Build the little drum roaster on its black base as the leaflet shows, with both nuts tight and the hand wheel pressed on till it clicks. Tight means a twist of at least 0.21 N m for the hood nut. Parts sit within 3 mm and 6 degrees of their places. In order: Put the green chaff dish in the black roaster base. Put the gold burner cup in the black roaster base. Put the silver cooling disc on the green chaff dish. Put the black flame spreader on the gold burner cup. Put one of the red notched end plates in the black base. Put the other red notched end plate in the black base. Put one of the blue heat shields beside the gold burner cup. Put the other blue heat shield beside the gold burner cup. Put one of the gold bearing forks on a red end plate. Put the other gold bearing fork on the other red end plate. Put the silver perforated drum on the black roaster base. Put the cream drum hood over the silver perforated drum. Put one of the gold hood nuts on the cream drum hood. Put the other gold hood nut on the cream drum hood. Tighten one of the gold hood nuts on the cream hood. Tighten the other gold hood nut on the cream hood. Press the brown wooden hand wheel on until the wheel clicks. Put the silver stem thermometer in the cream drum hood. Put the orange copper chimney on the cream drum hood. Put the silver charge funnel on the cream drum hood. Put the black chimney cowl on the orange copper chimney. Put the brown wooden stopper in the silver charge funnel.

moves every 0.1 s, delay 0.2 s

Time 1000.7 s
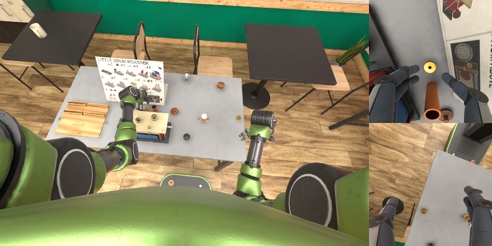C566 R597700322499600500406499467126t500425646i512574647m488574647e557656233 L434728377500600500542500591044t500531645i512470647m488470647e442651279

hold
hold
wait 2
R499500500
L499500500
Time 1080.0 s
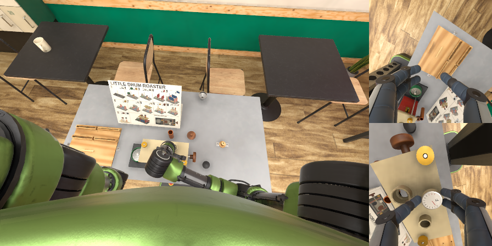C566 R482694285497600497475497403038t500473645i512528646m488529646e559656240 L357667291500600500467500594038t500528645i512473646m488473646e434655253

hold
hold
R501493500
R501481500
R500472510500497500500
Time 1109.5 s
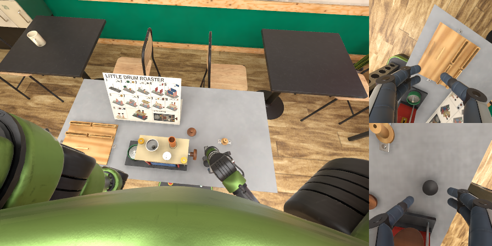C566 R534709284500600499528499404065t500458645i512541646m488541646e589641198 L357667291500600500467500594038t500528645i512473646m488473646e434655253

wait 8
R500500500
hold
hold
R500507500t500502500i500499500m500499500
R500514501t500507500i500495500m500494500
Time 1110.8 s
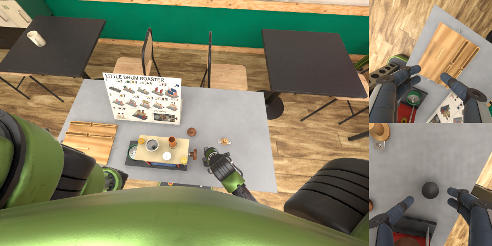C566 R534712284500600500528500404065t500458645i512541646m488541646e589641199 L357667291500600500467500594038t500528645i512473646m488473646e434655253

R500521501t500502500i500498500m500498500
R500523501501501500500t500508500i500493500m500493500
R500520500t500499500i500499500m500499500
R501515500
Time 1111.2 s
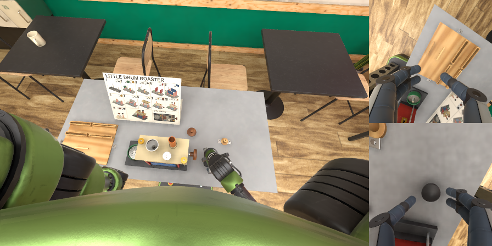C566 R534717285500600500528500404058t500462645i512538646m488538646e588642199 L357667291500600500467500594038t500528645i512473646m488473646e434655253

R501509500t500497500
hold
hold
R500500500
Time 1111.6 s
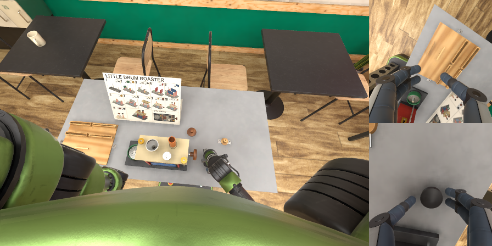C566 R534722285500600500527500404057t500462645i512537646m488537646e588642200 L357667291500600500467500594038t500528645i512473646m488473646e434655253

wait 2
Rt500505500i500495500m500495500
hold
Rt500505500i500495500
Rt500505500i500495500m500495500
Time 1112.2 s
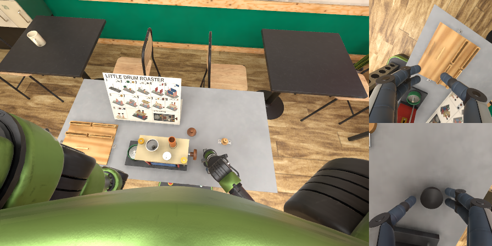C566 R534722285500600500527500404053t500464645i512535646m488535646e588643201 L357667291500600500467500594038t500528645i512473646m488473646e434655253

Rt500505500i500495500
Rt500504500i500495500m500496500
Rt500504500i500495500m500496500
Rt500504500i500495500m500496500
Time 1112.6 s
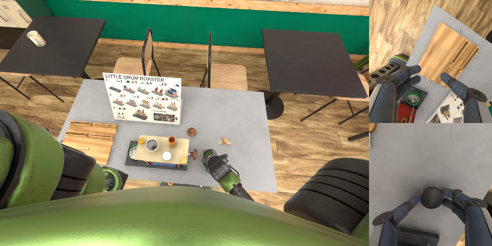C566 R534722285500600500527501404042t500470645i512529646m488529646e588643201 L357667291500600500467500594038t500528645i512473646m488473646e434655253

Rt500499500i500501500m500496500
Rt500503499i500497499m500498500
Rt500510497i500492498m500494498
Rt500515496i500489498m500491498
R500492500t500511497i500491498m500493498
